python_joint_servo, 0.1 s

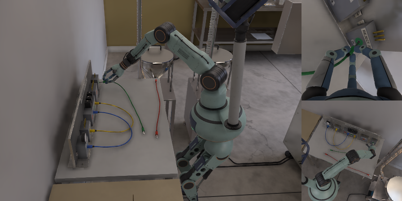R joints 40 48 85 -89 -36 120, 607 -360 916, 75 7 -65, 40 -83 38, 13, tips 0 -13 150, 13 8 147, -12 10 149. Torso joints 282. Base. Camera 437 1266 1856, -7 -82 -57, -100 7 2
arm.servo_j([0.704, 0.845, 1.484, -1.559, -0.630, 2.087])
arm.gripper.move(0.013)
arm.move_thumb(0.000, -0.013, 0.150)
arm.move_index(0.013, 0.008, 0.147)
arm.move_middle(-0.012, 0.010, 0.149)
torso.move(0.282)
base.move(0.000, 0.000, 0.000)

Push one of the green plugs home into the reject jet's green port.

arm.servo_j([0.703, 0.847, 1.479, -1.563, -0.629, 2.092])
arm.gripper.move(0.000)
arm.move_thumb(0.000, -0.007, 0.148)
arm.move_middle(-0.006, 0.002, 0.145)
